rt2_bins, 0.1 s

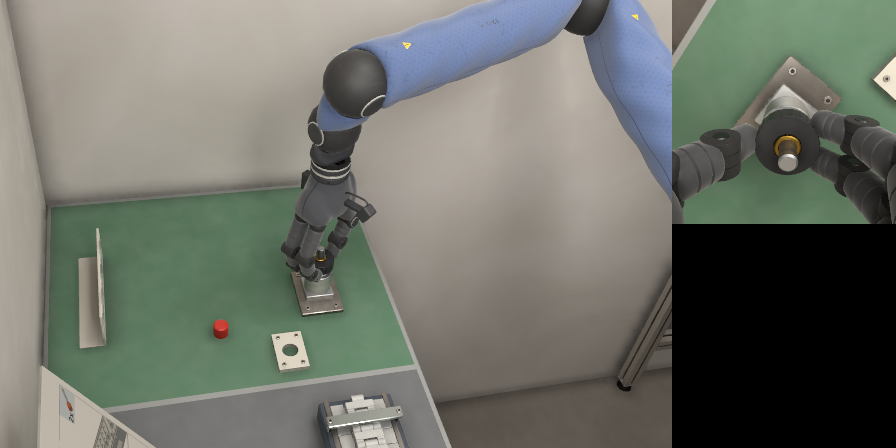R 715 -351 85, -1 0 -100, 43 90 0, 36, tips 0 -29 176, 15 29 178, -15 29 178. Base. Camera 522 580 1007, 14 -73 -66, -96 -26 9

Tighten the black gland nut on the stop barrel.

0 128 128 128 128 128 92 220 128 128 128 128 128 128 128 128 128 128 128 128
